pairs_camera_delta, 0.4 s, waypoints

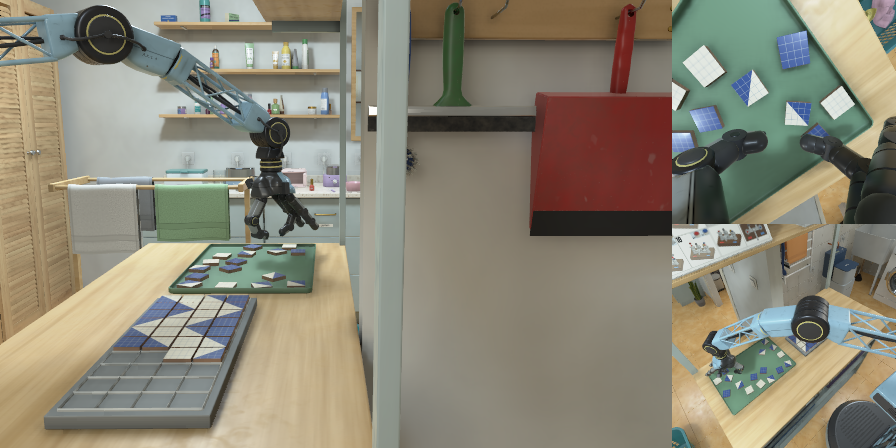R -168 33 1529, 2 98 20, 70 -15 69, 38, tips 0 -32 158, 30 125 157, 0 30 160, -30 125 157. Camera 364, 0 -98 -18

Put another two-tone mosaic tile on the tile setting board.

position x=+3 y=+10 z=+31 rotation rx=+0.3 ry=+0.5 rz=-0.3 grip=+1 thumb thumb_x=+0 thumb_y=+0 thumb_z=+0 index index_x=+0 index_y=-1 index_z=+0 middle middle_x=+0 middle_y=+0 middle_z=+0 ring ring_x=+0 ring_y=+1 ring_z=+0
